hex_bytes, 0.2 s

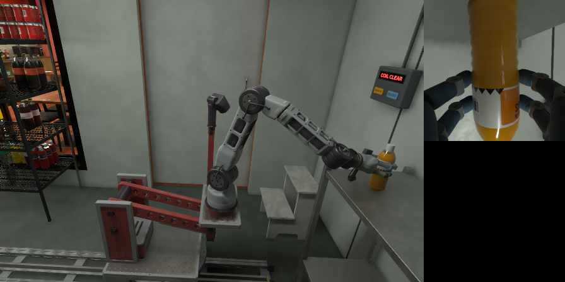R 713 436 821, 94 26 22, -23 0 97, 51, tips 19 -33 146, 18 35 146, -18 36 146, -18 -31 146. Base. Camera 1398, 1 39 92, 100 -3 0

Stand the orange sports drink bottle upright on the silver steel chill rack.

83680180C800800800B59800800800800800800800800800800800800800800800
